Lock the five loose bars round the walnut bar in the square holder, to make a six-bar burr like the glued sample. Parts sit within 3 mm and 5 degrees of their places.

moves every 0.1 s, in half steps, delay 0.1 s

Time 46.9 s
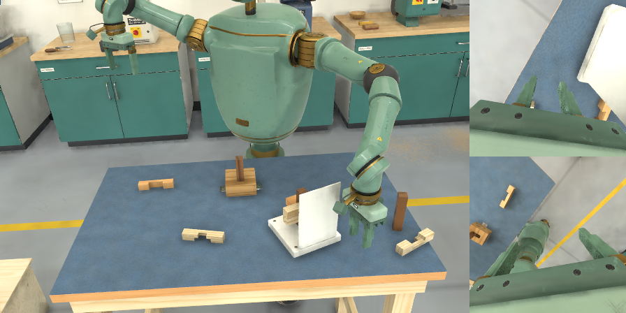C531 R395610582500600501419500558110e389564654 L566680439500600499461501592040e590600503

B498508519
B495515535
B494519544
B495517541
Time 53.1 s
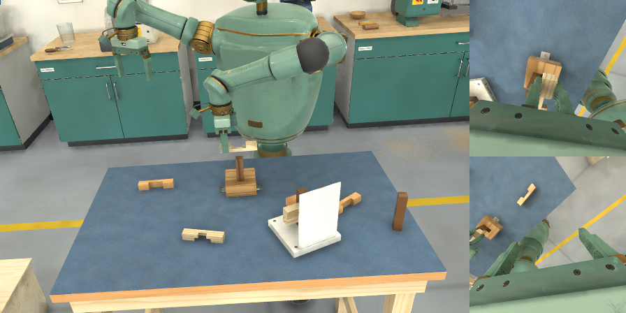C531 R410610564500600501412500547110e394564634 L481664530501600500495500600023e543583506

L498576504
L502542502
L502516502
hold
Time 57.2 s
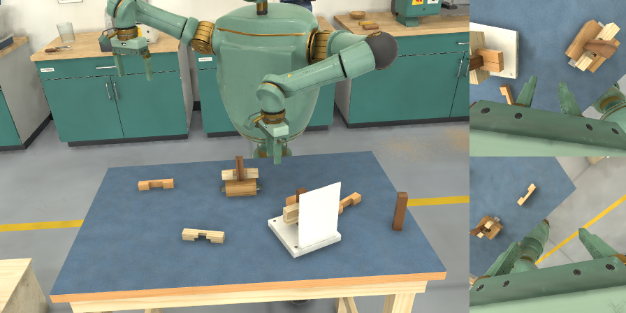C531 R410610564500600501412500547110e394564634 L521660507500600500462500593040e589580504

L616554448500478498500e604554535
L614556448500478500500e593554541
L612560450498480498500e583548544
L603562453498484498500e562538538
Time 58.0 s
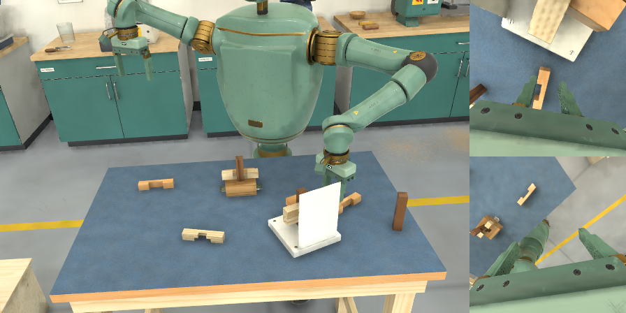C531 R410610564500600501412500547110e394564634 L561684488500600501441499581040e620598516

hold
hold
hold
hold
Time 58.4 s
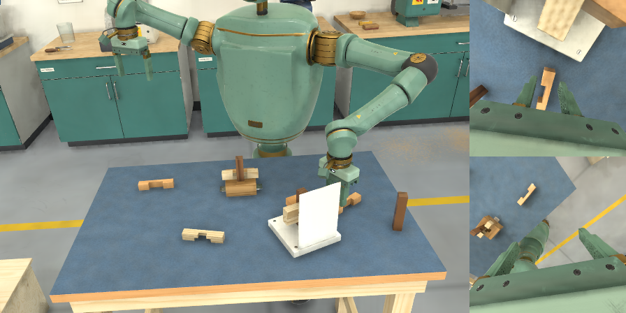C531 R410610564500600501412500547110e394564634 L562685487500600500441500581040e620599517

L502508502498498500500
L502516504
L504520504500498500500
L502522504
L502528502
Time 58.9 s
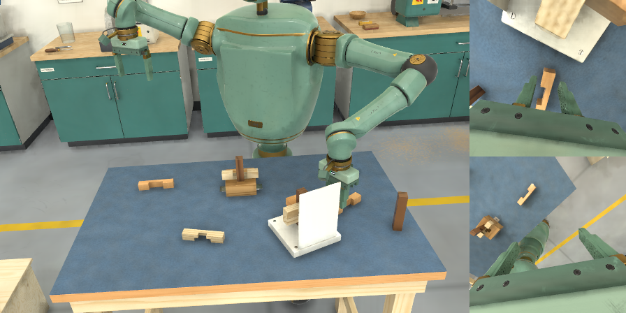C531 R410610564500600501412500547110e394564634 L562688488500600500440500580040e620600516

L500532502
L500528502
L500518500
L502510500
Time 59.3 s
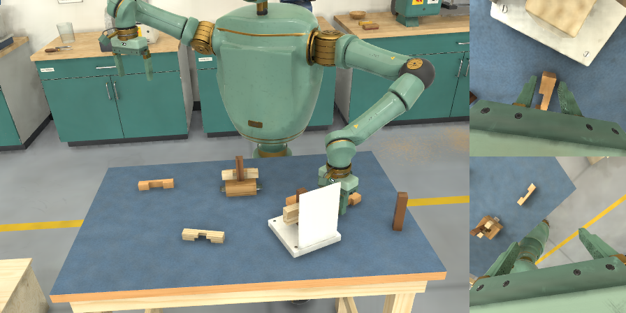C531 R410610564500600501412500547110e394564634 L562694488500600500440500580040e618602515

hold
hold
L500500500
L500500500500500500460
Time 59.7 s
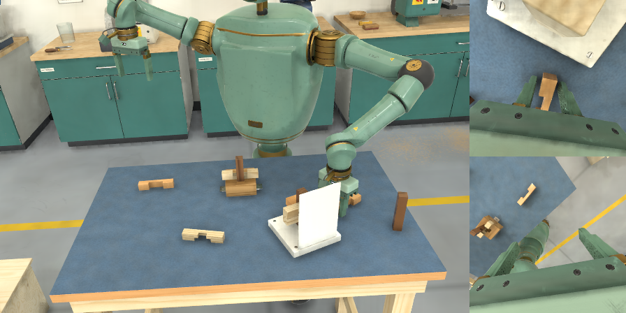C531 R410610564500600501412500547110e394564634 L562696488500600500440500580040e618602515

hold
hold
hold
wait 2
L498474504500504500500
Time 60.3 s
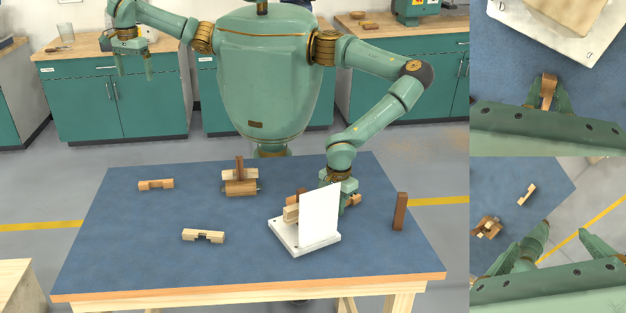C531 R410610564500600501412500547110e394564634 L562696488500600500440500580023e617602515

L489448509500514500500
L464430528500538500500
L434428550500566500500
L415438566500588500500
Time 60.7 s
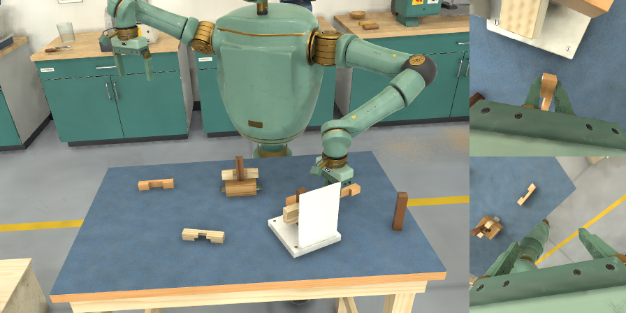C531 R410610564500600501412500547110e394564634 L558685492500600499456501590023e619600516

L407452572502600498500e444482462
L405466574502606498500e425482455
L407472572502606500500e417482456
L409476572500606500500e415486460
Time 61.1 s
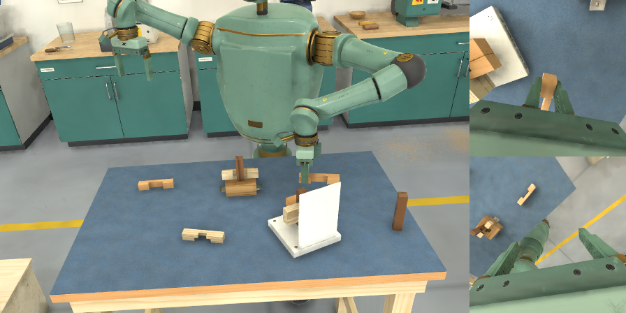C531 R410610564500600501412499547110e394564634 L539676506500600499526501596023e609596509

L409476572500606500500e404494465
L405478576502604500500e390498470
L400480579502602500500e379498476
L398486579502594502500e375502485
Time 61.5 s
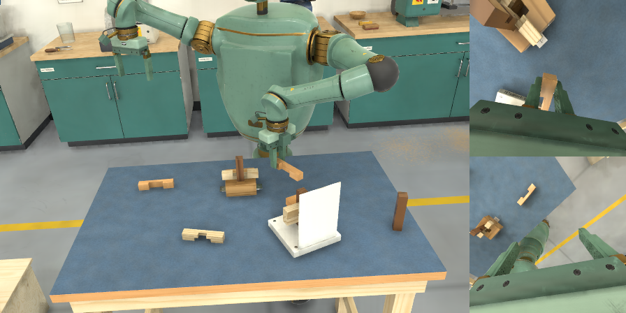C531 R410610564500600501412499547110e394563634 L520671522500600499586500552023e588594501

L402492577502580502500
L423506563500552502500
L449518543500524502500
L475514520
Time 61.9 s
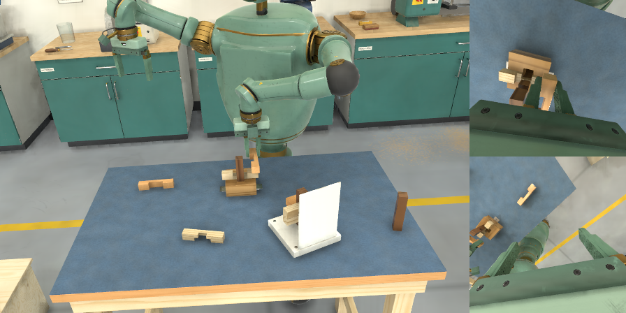C531 R410610564500600501412500547110e394564634 L502671536500600499600500505023e563595500

L492506505
hold
hold
L492502499
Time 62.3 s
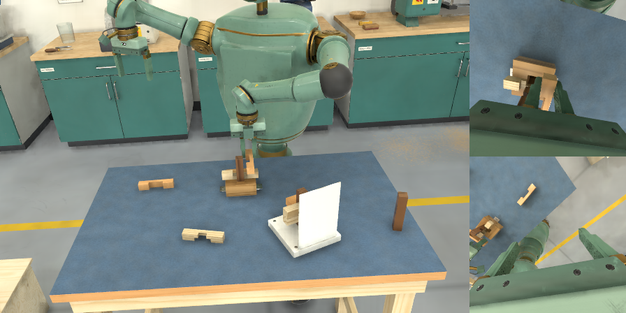C531 R410610564500600501412500547110e394564634 L500673537499600500600501504023e559597500

L482504499498500500500
L478506498
L478506498
L484508499
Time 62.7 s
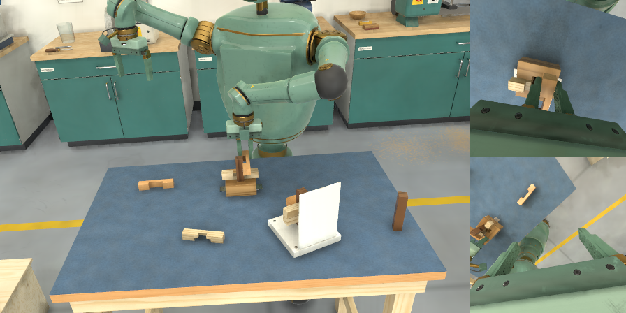C531 R410610564500600501412500547110e394564634 L496674537499600499600501504023e556597501

L492510499
L498512500
L498512502
L498512502
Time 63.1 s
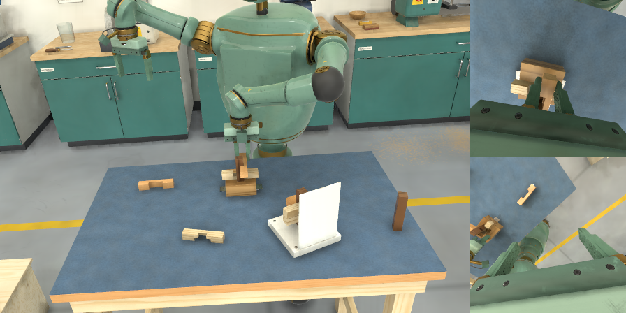C531 R410610564500600501412500547110e394564634 L494676537499600499600501504023e554599501

L500512500
L502514502
L502514502
L500514502
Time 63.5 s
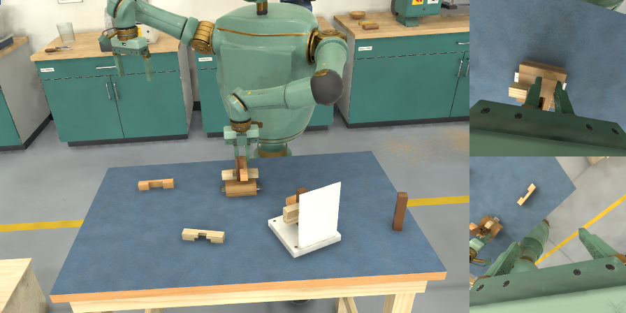C531 R410610564500600501412500547110e394564634 L494679537499600499600501504023e553601501

L500512502
L500510502
L500508500
hold
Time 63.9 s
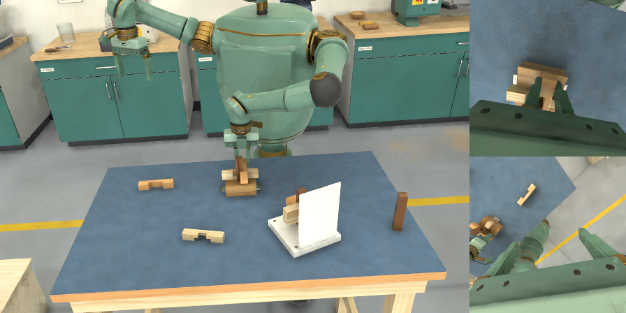C531 R410610564500600501412500547110e394564634 L494682537499600499600501504023e553603502

hold
R505522490500506500460 L500502500500500500511
R510548477500514500460 L500498500
R515578463498526502460 L500476500
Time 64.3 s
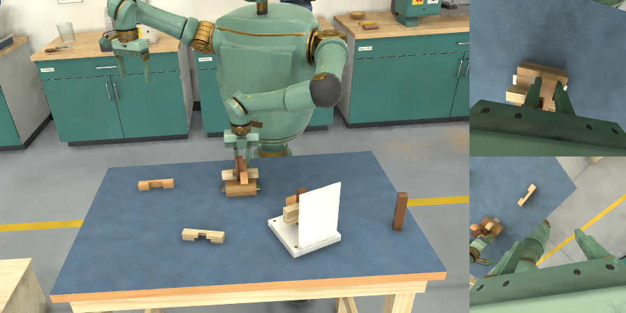C531 R410613563500600501413500550081e394564634 L494682537499600499600501504034e553604502

R517596455496538502460 L502448500
R520608449496548502469 L510418497500494500500
R520612447496556502500 L523398492500486498500
R520614445496560504500 L549398481502480498500
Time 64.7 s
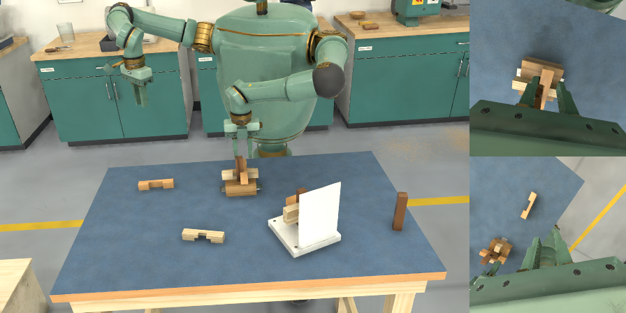C531 R414633553498600500431499572025e392571624 L495670537499600499600501507034e554597501

R522616445496562504500 L574410471502478500500
R522616447496560504500 L597432463500474500500
R520614449496556504500 L609454457500472498500
R517614453496552504500 L615472454502470498500
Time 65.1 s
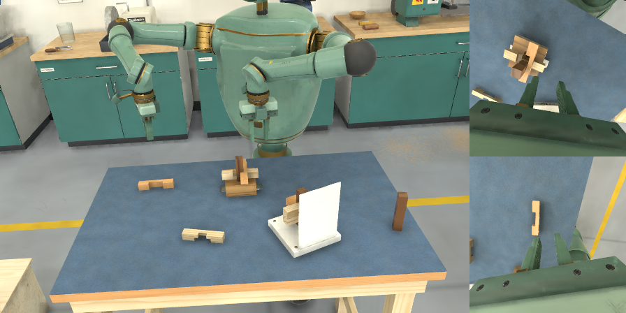C531 R418658542495600500467498594025e392581609 L511653530499600499597502523034e572582501

R517612455496544504500 L618484452502470498500
R514596467496528502500 L620492452502472498500
R509572479498514502500 L621498454500474496500
R503538490 L619504456500476496500
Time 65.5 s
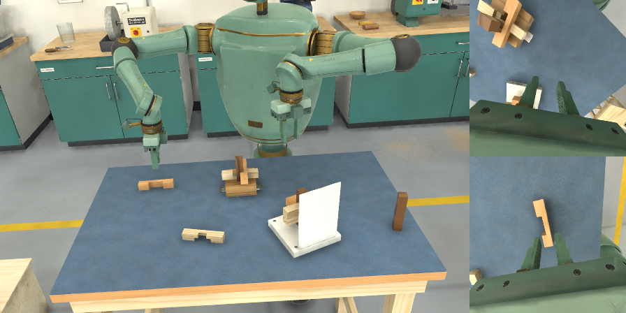C531 R421679535494600500493499600025e396595596 L535650520499600500591501542034e603583508

R500512496 L611512458500480498500
L588522468500486498500
L560528478
L531520488
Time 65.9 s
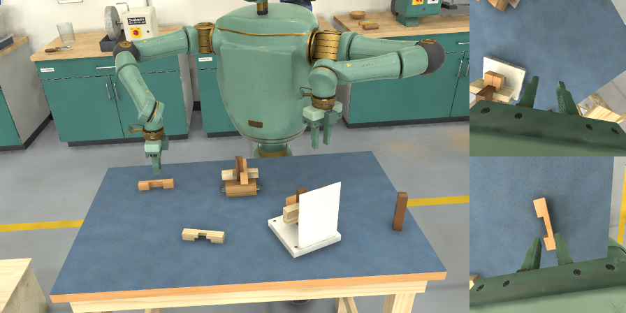C531 R422682534493600500494500600025e397598594 L555653513499600500585501553034e626592522

hold
L502502500
hold
hold
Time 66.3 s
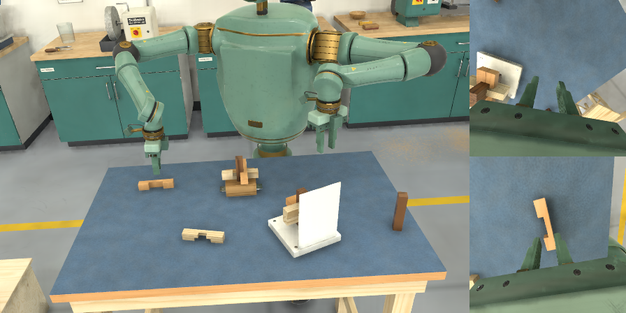C531 R422683534493600500494500600025e397598594 L558655512500600500585500553034e629594525

hold
R498508504
R497518508498500500500
R497528508
R500532504
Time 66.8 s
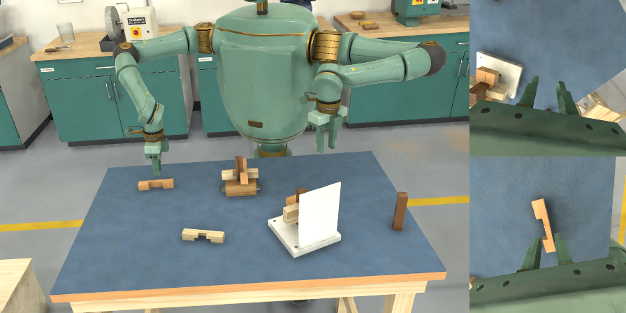C531 R421685535493600499494500600025e397599595 L558655511500600500585500553034e628594525

R500536500500498500500
R502536500
R502528500
R504518502
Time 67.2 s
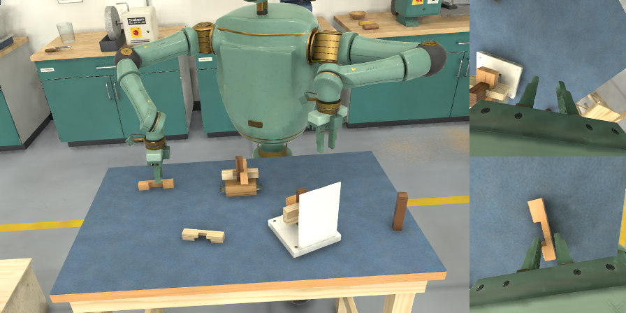C531 R421693535493600499493500600025e398603594 L558655511500600500585500553034e628594525

R502510500
hold
R500502500
hold
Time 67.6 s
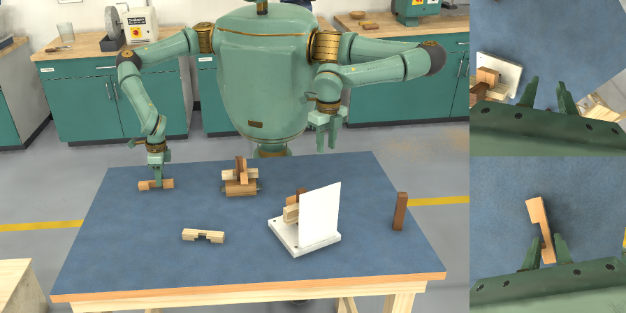C531 R422695535493600499493500600025e398605593 L558655511500600500585500553034e628594525

R500498502500500500475
hold
hold
R500500500
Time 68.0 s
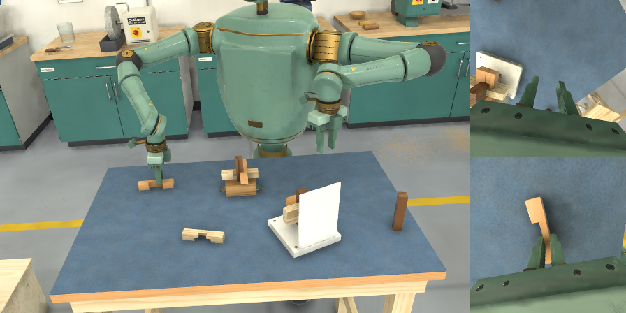C531 R422695535493600499493500600011e398605593 L558655511500600500585500553034e628594525

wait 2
R502478500500498500500
R510454501500492500500
R534432498500470500500
R562426496500444500500
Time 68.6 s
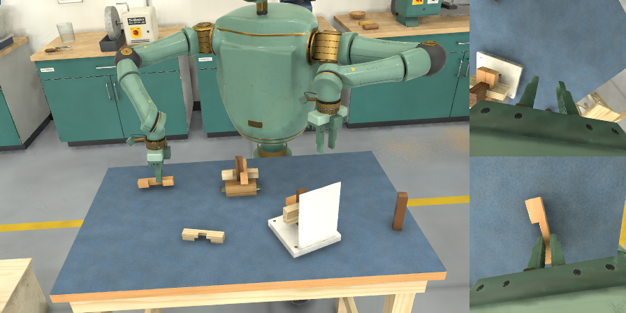C531 R422690535493600499491501600011e398602594 L557655511500600500585500553034e628594525

R589432494500422500500
R605442493502410502500
R609454491502406502500
R611462492500404500500
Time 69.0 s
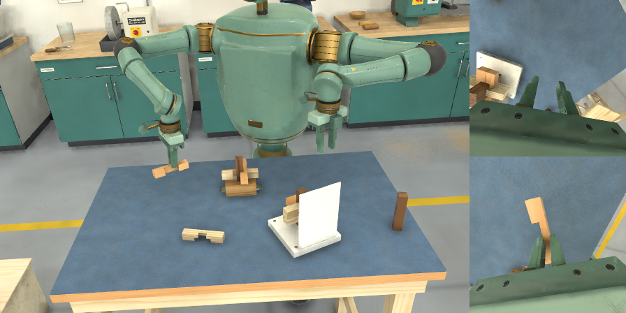C531 R439676533494600495443500582011e401592589 L558655512500600500585500553034e628594525

R613468492500406498500
R617472492500408500500
R617478490500418500500
R611486492500432500500
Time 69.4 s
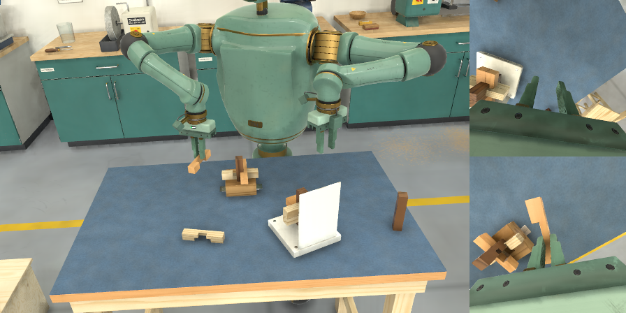C531 R462670531498600493404500529011e412586578 L557655512500600500585500553034e628594525

R583502494500460500500
R552514496500484500500
R524514498
R508504501
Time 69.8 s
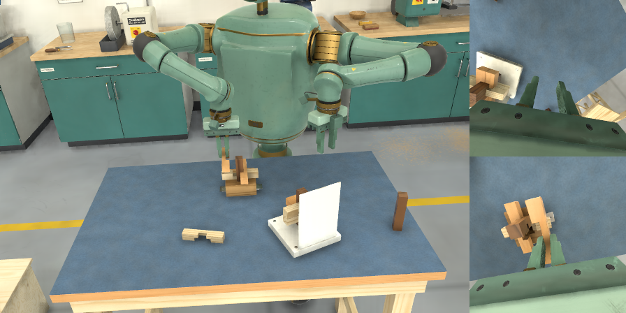C531 R480669530500600493400499496011e423586569 L558655511500600500585500553034e628594525

hold
hold
hold
hold
R502506494
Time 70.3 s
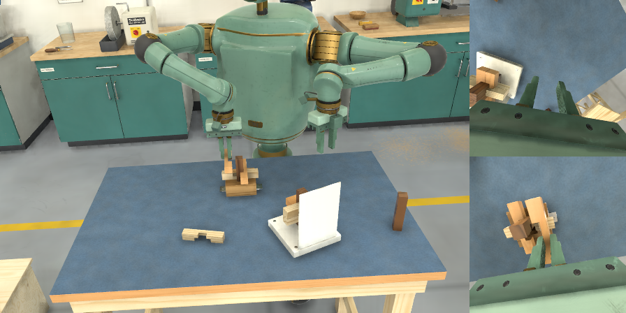C531 R481670530500600493400500496011e424586568 L558655511500600500585500553034e628594525

R509510491
R513510493
R514506499
R516504501
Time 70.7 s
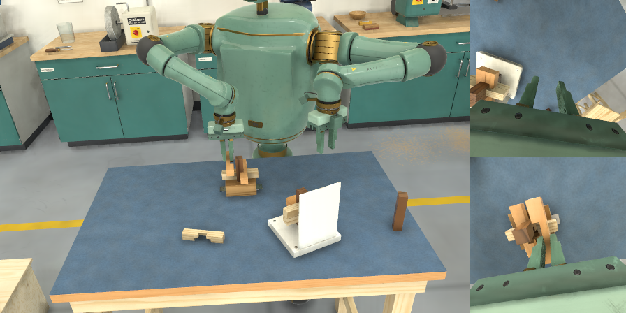C531 R483672528500600493400500496011e426588567 L558655511500600500585500553034e628594525

R518506501
R516508501
R510510501
R504510500500500498500
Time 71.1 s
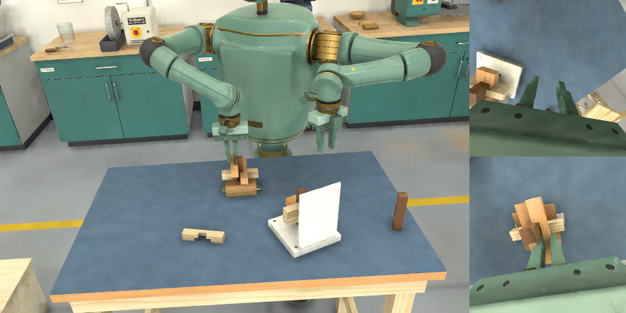C531 R486673529500600493400500496011e428589566 L558655511500600500585500553034e628594525

R502512502
R502512502
R502514500
R502514500
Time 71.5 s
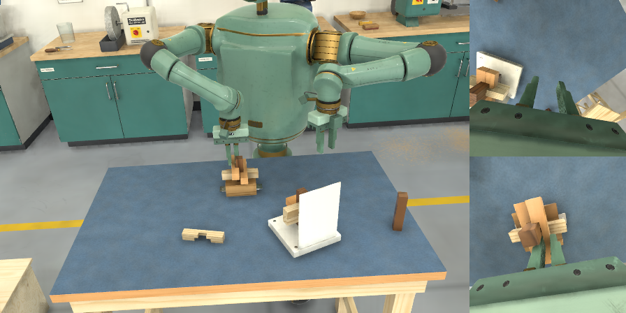C531 R487676529501600493400501496011e429591565 L558655511500600500585500553034e628594525

R502514502
R500514502
R500512502
R500510500
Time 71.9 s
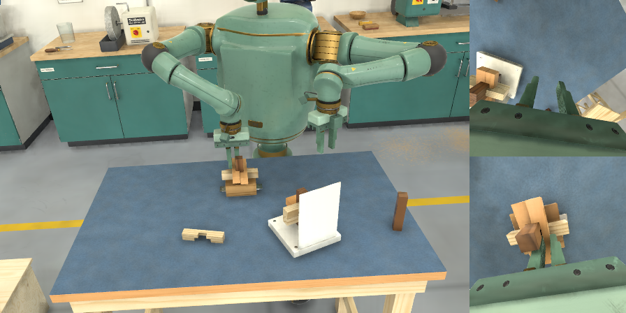C531 R487679529501600493400501496011e429593565 L558655511500600500585500553034e628594525

R500508500
hold
hold
R500502502500500500510
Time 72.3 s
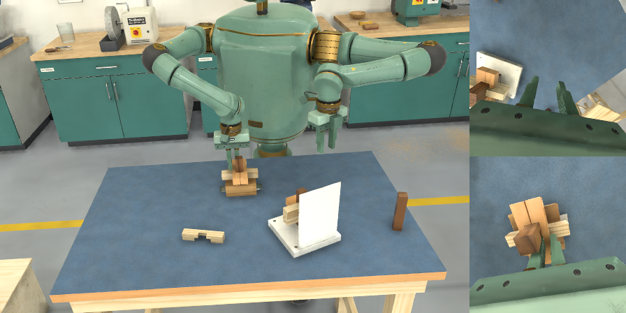C531 R487680529501600493400500496011e429594565 L558655512500600500585500553034e628594525

R500502502500500500509
hold
hold
R500484500
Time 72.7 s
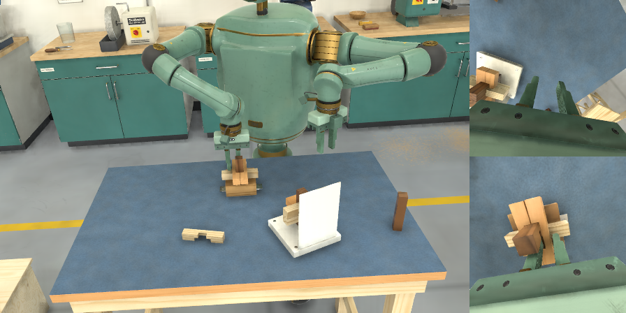C531 R487681529501600493400500496020e429594565 L558655511500600500585500553034e628594525

R500460500
R500426500
R498396504
R486380501500500500520
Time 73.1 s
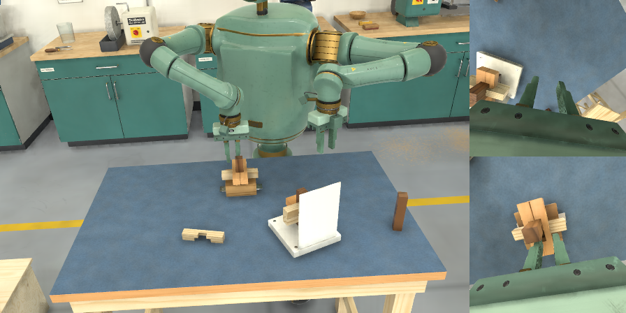C531 R487670529501600493400501496020e428589566 L558655511500600500585500553034e628594525

R468376498
R440396492
R413426486
R391462482502504500500
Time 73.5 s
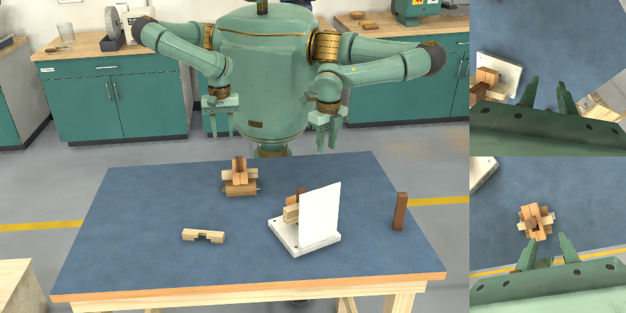C531 R478647527501600492400501496040e423574573 L558655511500600500585500553034e628594525

R377498479502508500500
R377522477502530500500
R383536480502566500500
R393540483502594500500
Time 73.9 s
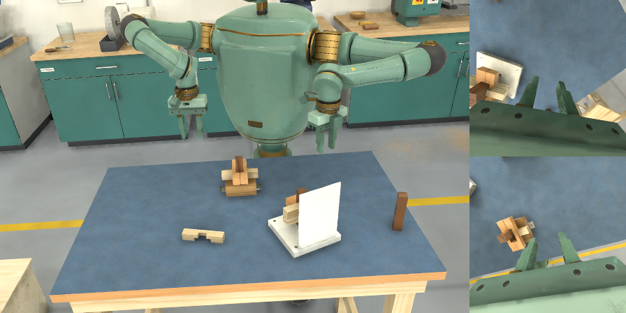C531 R453648523500600494401501512040e412574582 L557655512500600500585500553034e628594525

R403538485504602500500
R411534486504604500500
R417532486502604498500
R421534487500604498500
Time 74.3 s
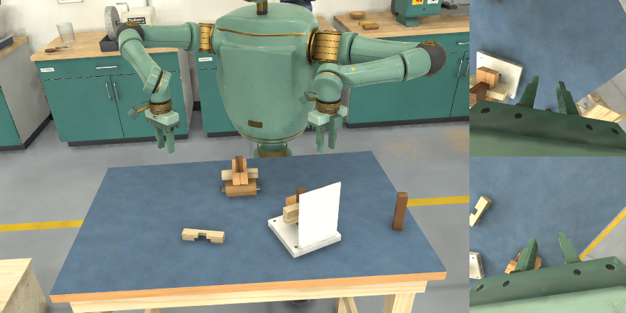C531 R433655520497600498434500575040e407580585 L558655511500600500585500553034e628594525

R423534489500604498500
R423536487500602498500
R421540487500602496500
R419552486498602496500
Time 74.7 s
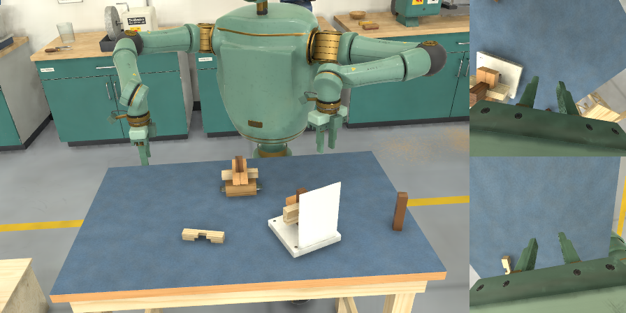C531 R417663517498600500503500600040e404587586 L558655511500600500585500553034e628594525

R419564484498600498500
R431570487498578498500
R455568491498546500500
R476552494498520502500
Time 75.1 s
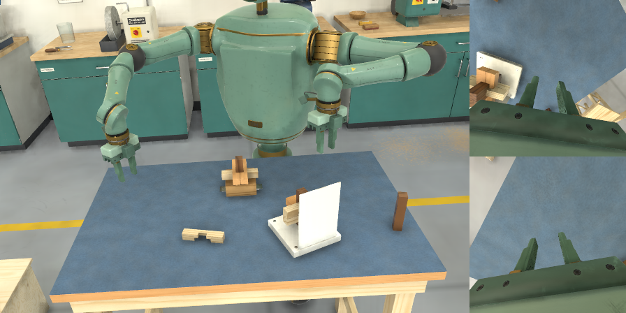C531 R401677514501600500561499579040e405598584 L557655511500600500585500553034e628594525

R492526497
hold
hold
R502498500500500500500
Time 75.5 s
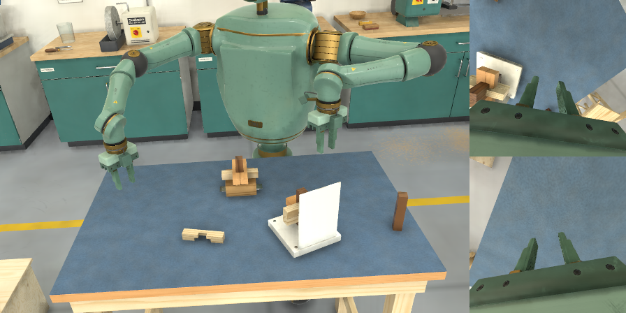C531 R400682514500600500565500576040e406603583 L558655511500600500585500553034e628594525

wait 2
R500498500
B500500501
B500499508
B501496520
B501493535
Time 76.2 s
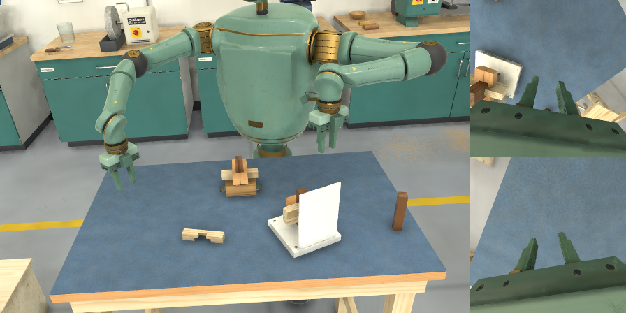C531 R401682512500600500564500577040e406603582 L559655512500600500584500554034e629594526

B501490549
B502488560
B503486568
B503485573
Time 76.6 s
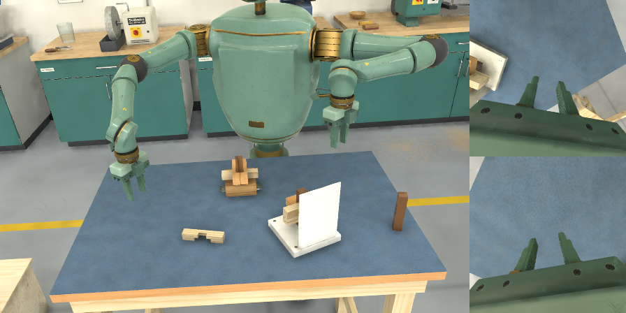C531 R414681496500600500552500586040e409603568 L570655520500600500575500566034e637594541

B503484576
B503485576
B503486571
B502487562
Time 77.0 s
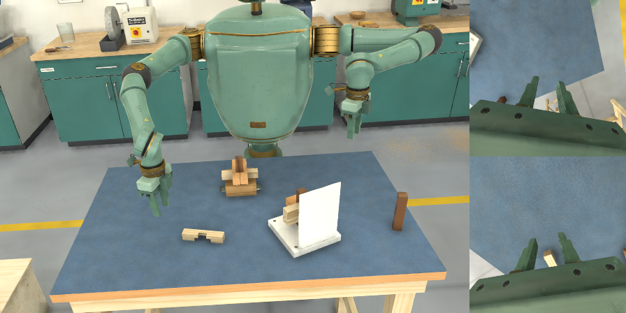C531 R437682477500600500532500595040e416603545 L585655533500600500559500581034e645594568

B501489552
B501492540
B501495525
B501498511
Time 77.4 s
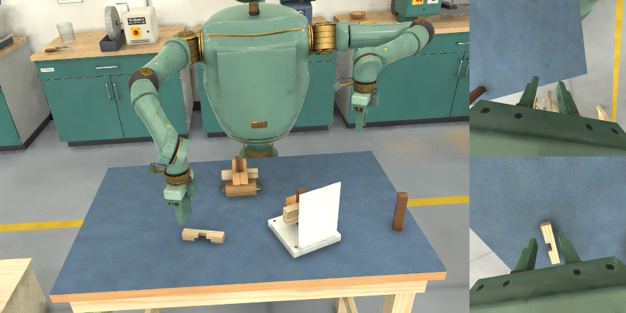C531 R454681468500600500519500598040e425603531 L592655544500600500547500588034e647594589

hold
hold
hold
R496508504
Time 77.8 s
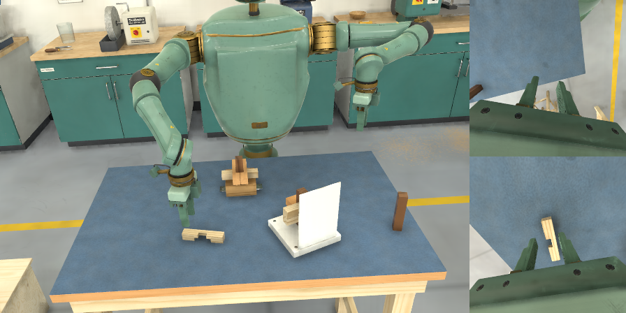C531 R455682467500600500518500598040e426603529 L593655544500600500546500589034e647594592

R492520505
R492542505
R494556504
R498556502
